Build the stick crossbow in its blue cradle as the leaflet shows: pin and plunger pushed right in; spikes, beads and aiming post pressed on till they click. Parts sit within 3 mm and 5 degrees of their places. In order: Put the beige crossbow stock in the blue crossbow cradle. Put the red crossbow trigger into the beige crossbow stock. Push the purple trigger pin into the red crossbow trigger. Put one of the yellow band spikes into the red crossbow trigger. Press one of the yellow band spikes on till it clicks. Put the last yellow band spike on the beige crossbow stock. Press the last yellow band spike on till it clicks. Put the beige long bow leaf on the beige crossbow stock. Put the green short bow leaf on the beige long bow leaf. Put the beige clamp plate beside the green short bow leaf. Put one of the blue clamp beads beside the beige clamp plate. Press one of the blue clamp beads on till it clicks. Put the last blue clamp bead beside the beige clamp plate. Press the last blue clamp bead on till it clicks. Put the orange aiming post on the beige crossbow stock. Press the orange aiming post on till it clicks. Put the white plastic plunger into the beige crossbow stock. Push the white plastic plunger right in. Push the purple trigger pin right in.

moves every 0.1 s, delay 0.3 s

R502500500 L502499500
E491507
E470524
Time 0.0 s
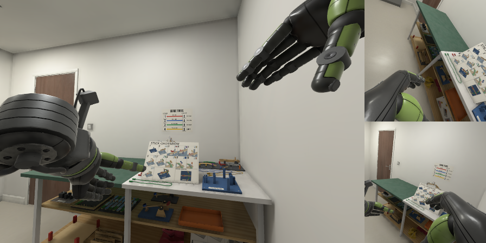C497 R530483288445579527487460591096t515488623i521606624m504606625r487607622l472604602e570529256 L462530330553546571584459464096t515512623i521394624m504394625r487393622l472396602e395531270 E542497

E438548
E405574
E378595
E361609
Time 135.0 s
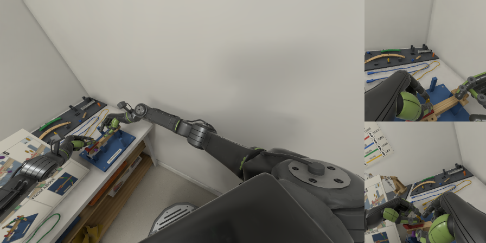C548 R406619337441547434425500567014t515526624i515567626m507543574r490540566l479539560e519595315 L387627332540571558580504440000t515463625i516443626m507456568r490459560l478460554e378587213 E476549

R484501487508501493500e486481505
R486502488507501494500e485481503
R490504491504501496500e488487500 L502499499
R495504494e491494498
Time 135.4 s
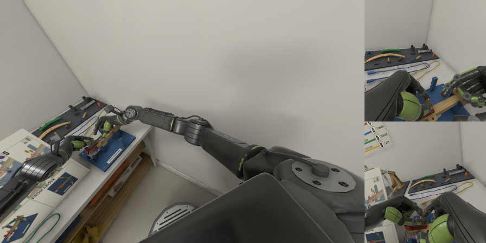C548 R399620332445559440426500568018t515524624i516570626m507543574r490540566l479539560e516590317 L387627332540571558580504440000t515463625i516443626m507456568r490459560l478460554e378587213 E476549

R498505496e493498497
R499503497e494498498
R500501498
R501499499
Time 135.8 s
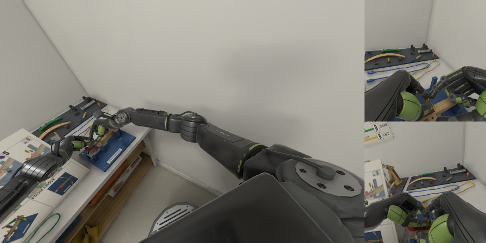C548 R395623330448564444427500568018t515524624i516570626m507543574r490540566l479539560e511585318 L387628332540571558580504440000t515463625i516443626m507456568r490459560l478460554e378587213 E476549

hold
hold
R501499499
R501500500e497497499
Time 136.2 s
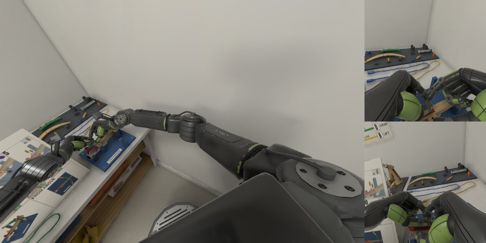C548 R395624329448564444427500568018t515524624i516570626m507543574r490540566l479539560e510584317 L387628332540571558580504440000t515463625i516443626m507456568r490459560l478460554e378587213 E476549

R502501500e498497500
R502500500e498497500
R502500500e497497500
Re498497500 L501499500
R502500499
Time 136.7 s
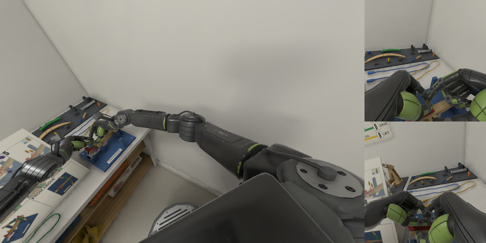C548 R394624329448564444427500568018t515524624i516570626m507543574r490540566l479539560e510584317 L387628332540571558580504440000t515463625i516443626m507456568r490459560l478460554e378587213 E476549

Re498497500
R502500499
Ri499500500 L501500499
hold
